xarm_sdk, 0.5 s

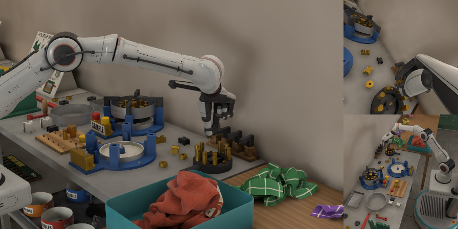R 757 -295 908, 8 7 -99, 86 50 10, 1, tips 21 57 176, 35 83 178, 9 76 177, -14 61 79, -31 60 72. Base. Camera -455 -1437 1513, 64 70 -31, 74 -68 -1
arm.set_servo_cartesian([757.4, -295.5, 908.2, 174.1, -1.2, 120.1])
arm.set_gripper_position(8)
arm.move_thumb(21.0, 56.9, 175.8)
arm.move_index(35.1, 83.1, 178.4)
arm.move_middle(8.7, 75.7, 176.5)
arm.move_ring(-14.0, 61.1, 79.0)
arm.move_little(-31.3, 59.7, 71.8)
base.move(0.0, 0.0, 0.0)

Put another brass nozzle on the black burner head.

arm.set_servo_cartesian([757.2, -300.3, 870.2, 171.4, -4.2, 120.2])
arm.set_gripper_position(0)
arm.move_thumb(25.6, 72.0, 170.8)
arm.move_index(31.9, 70.3, 173.7)
arm.move_middle(8.6, 72.5, 175.1)
arm.move_ring(-14.3, 60.7, 79.4)
arm.move_little(-30.7, 59.6, 71.9)
